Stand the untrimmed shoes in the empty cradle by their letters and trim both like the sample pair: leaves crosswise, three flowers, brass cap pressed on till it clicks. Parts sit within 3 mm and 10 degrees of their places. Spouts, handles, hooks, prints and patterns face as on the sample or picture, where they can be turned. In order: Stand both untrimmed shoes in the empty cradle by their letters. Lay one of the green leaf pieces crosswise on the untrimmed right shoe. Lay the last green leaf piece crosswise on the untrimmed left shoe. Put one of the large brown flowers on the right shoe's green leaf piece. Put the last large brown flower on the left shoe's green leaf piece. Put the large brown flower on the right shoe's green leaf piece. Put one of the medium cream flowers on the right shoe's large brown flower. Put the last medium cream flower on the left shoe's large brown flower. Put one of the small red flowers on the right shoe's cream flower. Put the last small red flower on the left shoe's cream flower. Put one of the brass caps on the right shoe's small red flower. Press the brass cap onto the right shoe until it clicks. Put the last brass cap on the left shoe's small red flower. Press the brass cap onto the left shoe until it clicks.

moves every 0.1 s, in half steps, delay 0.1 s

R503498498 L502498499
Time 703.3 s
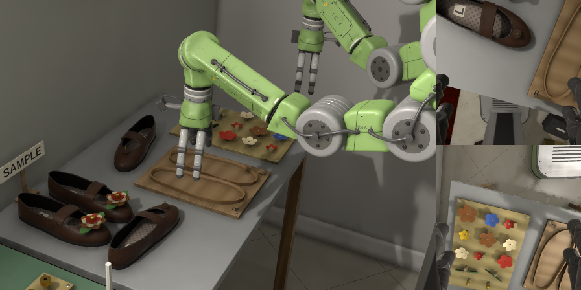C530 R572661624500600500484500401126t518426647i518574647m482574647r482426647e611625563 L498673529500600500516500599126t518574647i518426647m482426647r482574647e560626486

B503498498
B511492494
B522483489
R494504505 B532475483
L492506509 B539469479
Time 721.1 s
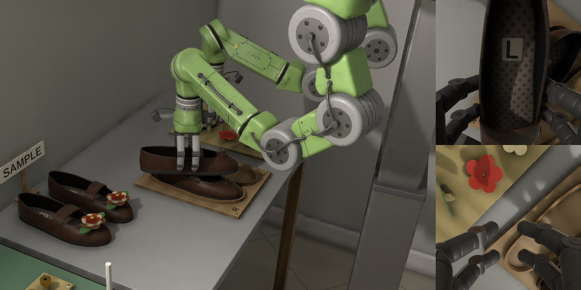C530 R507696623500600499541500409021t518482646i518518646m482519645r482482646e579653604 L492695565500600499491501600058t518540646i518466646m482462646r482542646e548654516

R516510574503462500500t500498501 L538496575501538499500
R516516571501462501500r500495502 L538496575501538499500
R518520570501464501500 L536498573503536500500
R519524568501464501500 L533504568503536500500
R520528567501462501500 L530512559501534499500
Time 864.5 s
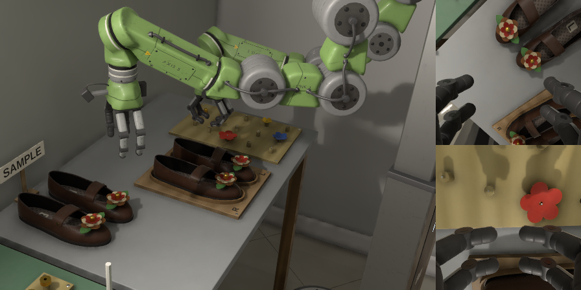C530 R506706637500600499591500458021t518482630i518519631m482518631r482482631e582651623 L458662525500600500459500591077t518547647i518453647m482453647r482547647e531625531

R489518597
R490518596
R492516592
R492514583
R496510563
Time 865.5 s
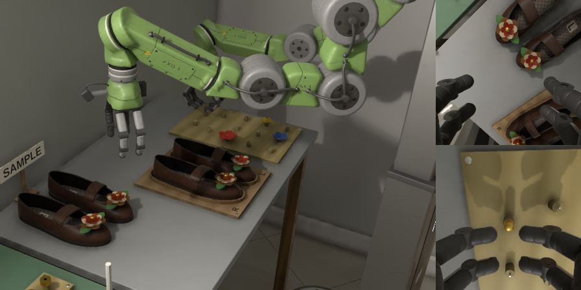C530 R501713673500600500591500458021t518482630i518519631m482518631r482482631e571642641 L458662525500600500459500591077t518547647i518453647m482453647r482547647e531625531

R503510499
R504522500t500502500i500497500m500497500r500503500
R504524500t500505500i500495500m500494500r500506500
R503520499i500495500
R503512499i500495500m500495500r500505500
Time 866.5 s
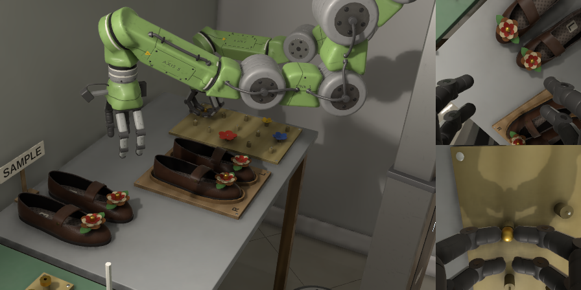C530 R501719673500600500591500458010t518486631i518512630m482510630r482490630e571642641 L458662525500600500459500591077t518547647i518453647m482453647r482547647e531625531

R502488501t500505498i500493497m500495498r500505498
R502480501i500493497
R502474501t500505498m500496499r500504499
R504472500t500504498m500497499r500503499
R504482500t500503499i500495499m500498500r500502500
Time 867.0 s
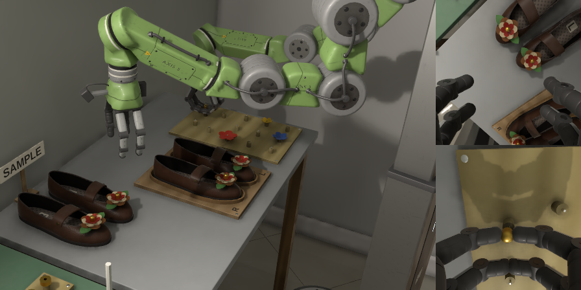C530 R501715673500600500591500458008t518487630i518511630m482506628r482494628e571642641 L458662525500600500459500591077t518547647i518453647m482453647r482547647e531625531

Rt500502499i500496499m500499500r500501500
Ri500497499m500500501r500500501
Rt500501499m500501500r500499500
R504496497t500501500i500498499m500501501r500499501
R507486490m500501500r500499500
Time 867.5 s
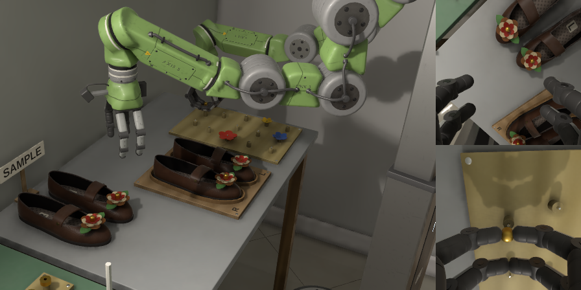C530 R501713673500600500591500458009t518487630i518512631m482507630r482493630e572642641 L458662525500600500459500591077t518547647i518453647m482453647r482547647e531625531

R510476476
R520478447i500499499m500501500r500499500
R528486422t500501499
R531488406
R531488402
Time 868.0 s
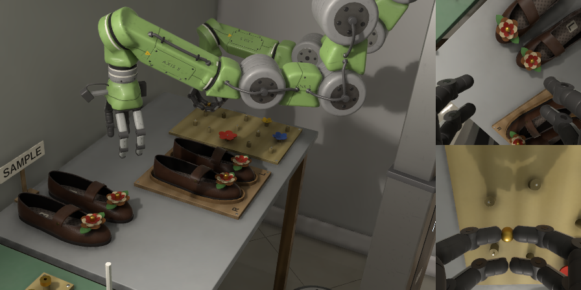C530 R505709662499600500591501458010t518487631i518512631m482508630r482492630e578647634 L458662525500600500459500591077t518547647i518453647m482453647r482547647e531625531

R532490400
R532490400t500502499i500498499
R534488401m500499500r500501500
R534488401i500497499
R531490402
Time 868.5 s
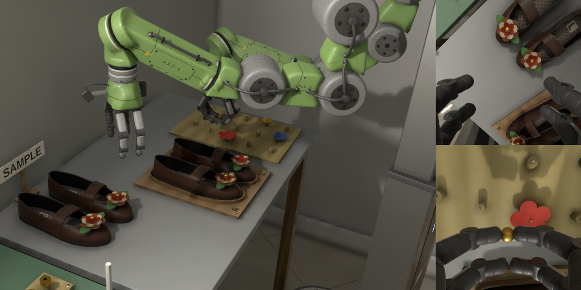C530 R513706635499600501591501458010t518487630i518512631m482509630r482492630e589654622 L458662525500600500459500591077t518547647i518453647m482453647r482547647e531625531

R532490400
R532492400i500498499r500499500
R533496402m500501500
R531500406
R529502416
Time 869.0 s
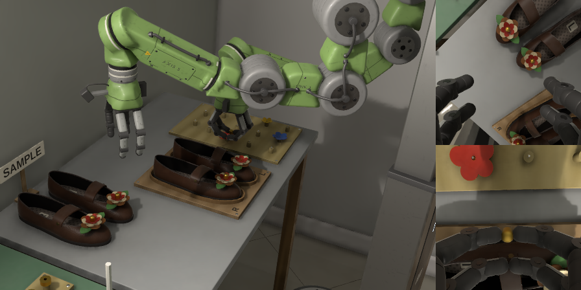C530 R520704610499600501591501458009t518487630i518512631m482508630r482492630e597657613 L458662525500600500459500591077t518547647i518453647m482453647r482547647e531625531

R523502436t500501500
R515500456
R508500479
hold
hold
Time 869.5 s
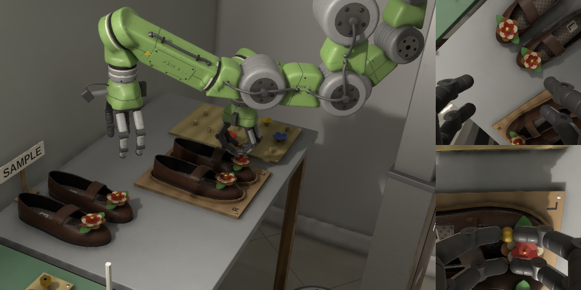C530 R526704592500600500591500458010t518487631i518512631m482509630r482491630e600658609 L458662525500600500459500591077t518547647i518453647m482453647r482547647e531625531

hold
R505500485
R505500467
R506502456
R507504454
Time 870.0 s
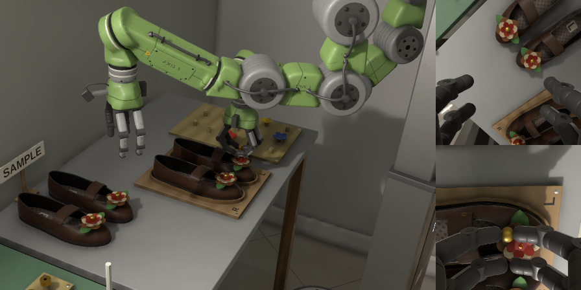C530 R526705589500600500591500458010t518487631i518512631m482509630r482491630e600658608 L458662525500600500459500591077t518547647i518453647m482453647r482547647e531625531

R506508470
R504514488
R503514499
R502510501
R504506502
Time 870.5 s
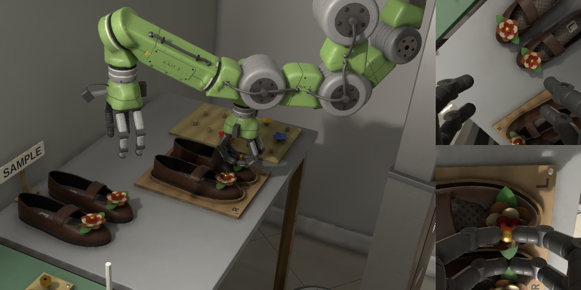C530 R527708582500600500591500458010t518487631i518512631m482509630r482491630e599659606 L458662525500600500459500591077t518547647i518453647m482453647r482547647e531625531

hold
hold
hold
Ri500499500
R502500501t500499500i500499500
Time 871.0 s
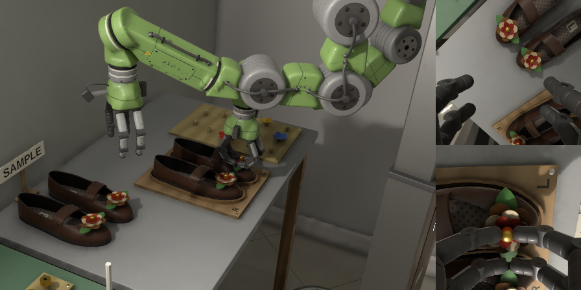C530 R527708582500600500591500458009t518487631i518512631m482509630r482491630e600659606 L458662525500600500459500591077t518547647i518453647m482453647r482547647e531625531

Ri500501500m500501500r500499500
Rt500498500i500502500m500502500r500498500
Rt500497500i500503500m500503500r500497500
Rt500496500i500504500m500504500r500496500
Rt500495501i500505500m500504500r500496500
